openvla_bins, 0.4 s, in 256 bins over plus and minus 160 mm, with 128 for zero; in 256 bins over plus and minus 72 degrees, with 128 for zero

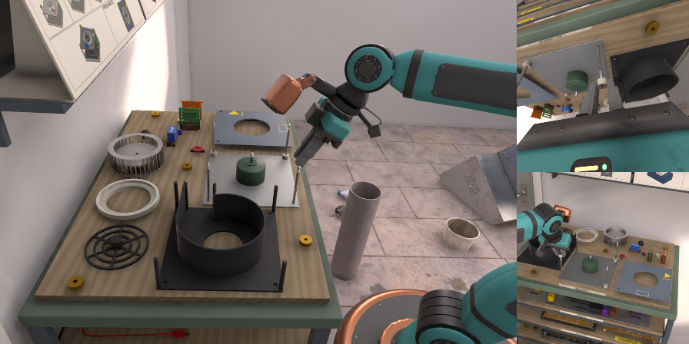R 90 -32 798, -52 71 47, 4 56 -82, 17. Camera 560, 7 -83 -56

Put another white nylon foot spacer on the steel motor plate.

128 133 132 128 128 128 25
